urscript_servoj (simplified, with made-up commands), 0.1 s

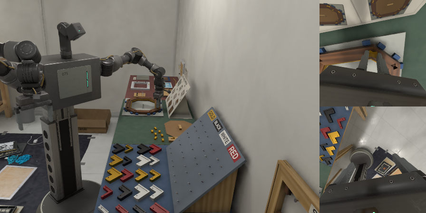R joints 147 45 -132 113 -78 34 147, 450 -374 1172, 0 0 -100, 0 -100 0, 110. L joints 74 111 -107 89 -58 5 -89, 134 744 857, 0 1 -100, 36 -93 -1, 23. Torso joints 756. Base. Camera 1445 -760 1643, -61 70 -37, 74 67 5
right: servoj([2.5576, 0.7906, -2.3093, 1.9747, -1.3645, 0.6017, 2.5651])
right: rq_move(0)
left: servoj([1.2928, 1.9329, -1.8661, 1.5620, -1.0128, 0.0955, -1.5560])
left: rq_move(201)
set_torso([0.756])
set_base([0.000, 0.000, 0.0000])

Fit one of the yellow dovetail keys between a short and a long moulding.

right: servoj([2.5547, 0.7914, -2.3103, 1.9746, -1.3627, 0.5989, 2.5652])
left: servoj([1.3116, 1.9277, -1.8906, 1.5545, -1.0064, 0.0916, -1.5586])
left: rq_move(210)
set_torso([0.757])
set_base([0.000, 0.000, -0.0003])
